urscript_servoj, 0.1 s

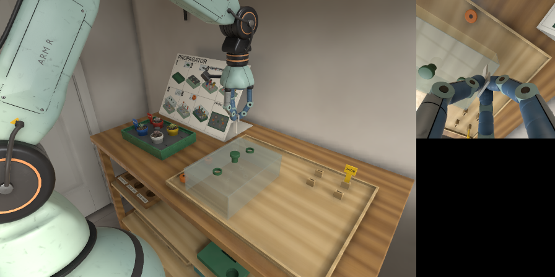R joints 94 30 89 11 62 -12, -50 -539 176, -1 0 -100, 4 -100 0, 1, tips 0 -9 147, 6 5 146, -6 5 146. Torso joints 208. Base. Camera -474 -19 474, 63 -60 -49, -70 -72 -3
servoj([1.6491, 0.5229, 1.5540, 0.1928, 1.0873, -0.2099])
rq_move(254)
set_thumb([0.000, -0.009, 0.147])
set_index([0.006, 0.005, 0.146])
set_middle([-0.006, 0.005, 0.146])
set_torso([0.208])
set_base([0.000, 0.000, 0.0000])

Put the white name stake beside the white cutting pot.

servoj([1.5657, 0.4560, 1.6391, 0.2018, 1.0667, -0.1440])
rq_move(255)
set_thumb([0.000, 0.002, 0.141])
set_index([-0.001, -0.004, 0.141])
set_middle([0.001, -0.004, 0.141])
set_base([0.000, 0.000, -0.0002])
